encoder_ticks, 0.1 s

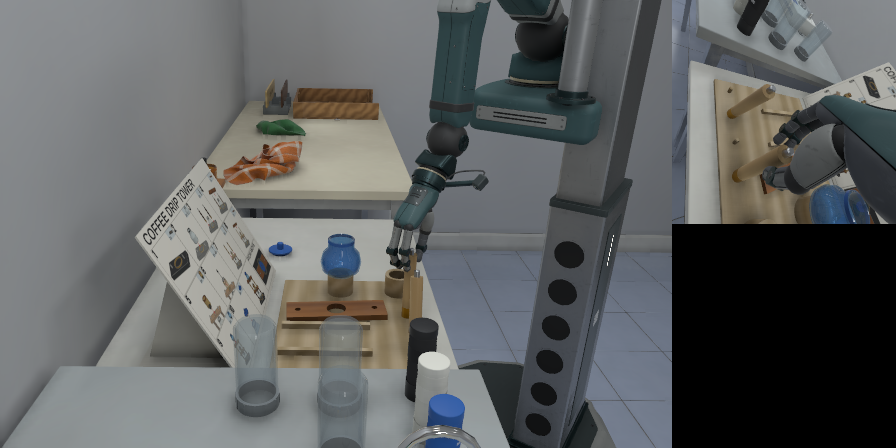R joints -82 53 124 -33 0, 110 462 132, 0 0 -100, 14 99 0, 30, tips 15 25 124, 24 70 125, 6 70 125. Torso joints 753. Base. Camera -341 1360 600, 53 -76 -37, -82 -58 2
1115,2648,3458,1667,2048,30,15,25,124,24,70,125,6,70,125,753,0,0,2048

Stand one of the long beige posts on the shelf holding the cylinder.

1115,2662,3451,1657,2048,32,15,23,125,24,70,126,6,69,125,753,0,0,2048
